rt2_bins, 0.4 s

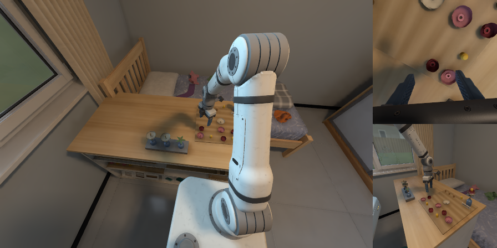R 535 136 121, 0 0 -100, -76 -65 0, 72. Base. Camera -2 163 757, 60 11 -79, 17 -98 0

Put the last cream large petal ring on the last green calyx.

0 172 72 100 128 128 128 88 128 128 128
